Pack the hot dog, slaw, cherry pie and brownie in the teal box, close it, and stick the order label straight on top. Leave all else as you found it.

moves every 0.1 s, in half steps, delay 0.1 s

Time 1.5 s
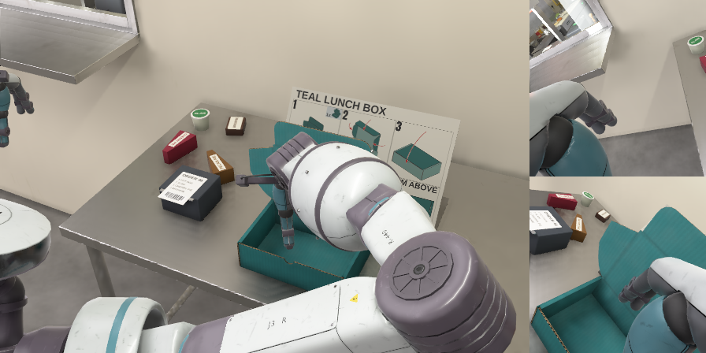C537 R502708490500600500505500600119t521486652i530630654m506630655e541625359 L342686559499600500495500400119t522514652i530370654m506370654e256686477

hold
B501501496
B503502485
B505504470
B508507455
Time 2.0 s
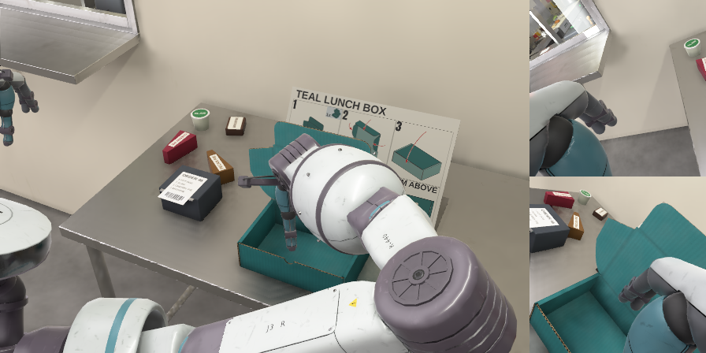C537 R505707487500600500508500600119t521486652i530630654m506630655e541625358 L347686561499600500492500400119t522514652i530370654m506370654e257686479

B510509443
B512510434
B514511427
B515511424
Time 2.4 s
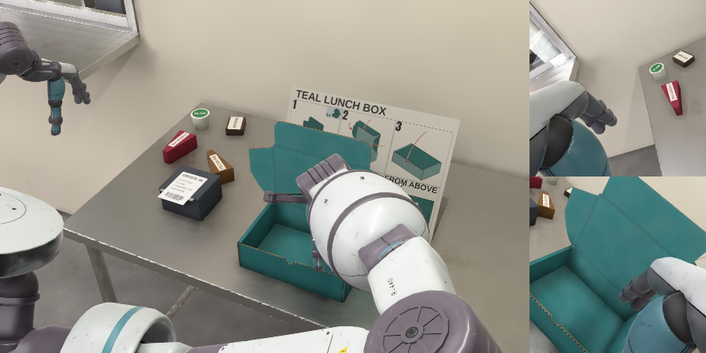C537 R523708468500600500527500596119t521486652i530630654m506630655e533625332 L383686571499600500473500404119t522514652i530370654m506370654e281686510

B514511423
B513510427
B512510433
B511508443
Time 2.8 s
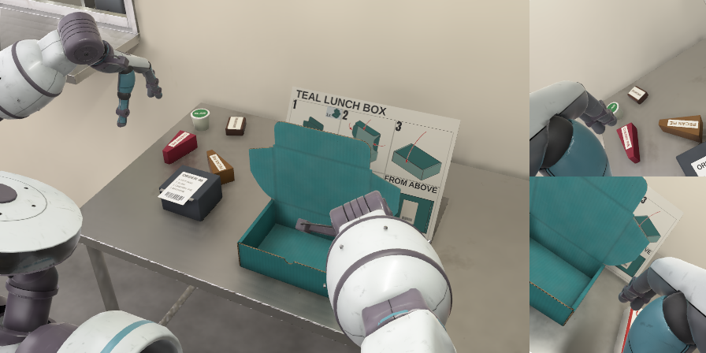C537 R538708446500600500544500590119t521486652i530630654m506630655e523626314 L419687574499600500455500410119t522514652i530370654m506370654e303686530

B508507455
B506505469
B503503485
hold
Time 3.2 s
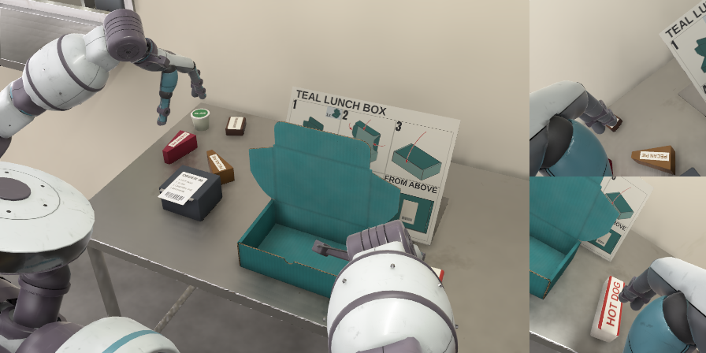C537 R544708432500600500555500584119t521486652i530630654m506630655e513626300 L442687572499600500445500416119t522514652i530370654m506370654e325686544

hold
hold
hold
hold
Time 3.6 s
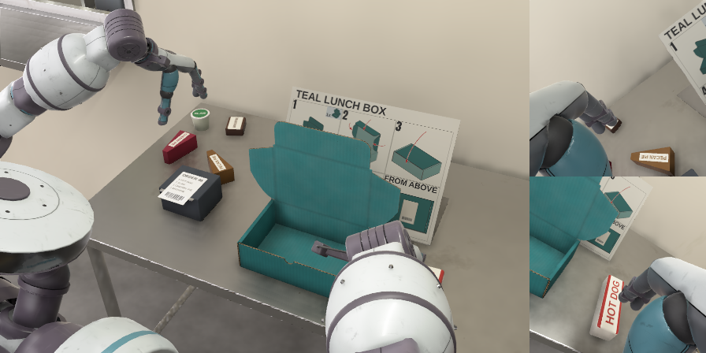C537 R544708432500600500555500584119t521486652i530630654m506630655e512625299 L441686572499600501445500416119t522514652i530370654m506370654e325686545

hold
hold
R504504508500510500500t500502501i500498501m500498500
R509508515500522500500t500505501i500494501m500494500
R513514528500534500500t500508501i500492501m500491500
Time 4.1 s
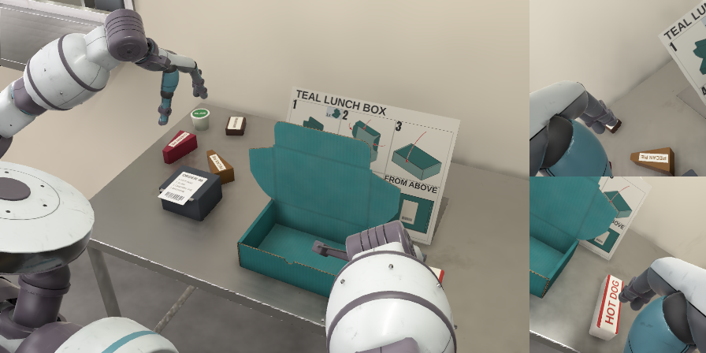C537 R545708432500600500557500582119t521487652i530629654m506630654e512624300 L441686572499600501445500416119t522514652i530370654m506370654e325686545

R517518535500544500500t500510501i500491500m500490500
R523522541501554498500t500511500i500491500m500489500
R525522545501560498500t500511500i500490500m500489500
R526524548501562498500t500511500i500490500m500489500e544476612
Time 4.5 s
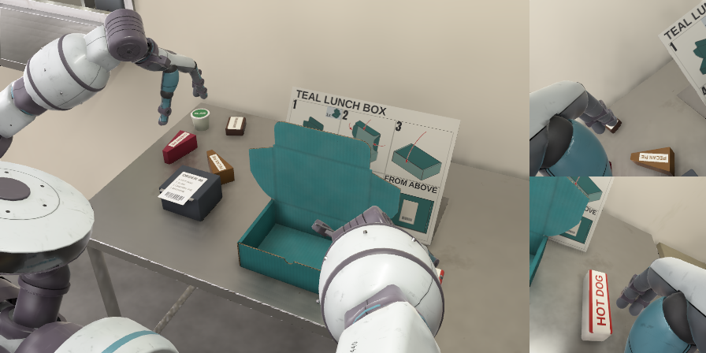C537 R548711439499600500579500562098t522499653i530617655m506618654e515614315 L441686572499600501445500416119t522514652i530370654m506370654e326686545

R525526550498564499500t500503500i500498500m500499500e558502608
R529526547498564499500t500511500i500494500m500497500e559512610
R527526546500564500500t500501500i500499500m500497500e554516612
R526524548501562498500t500503500i500498500m500498500e549520611
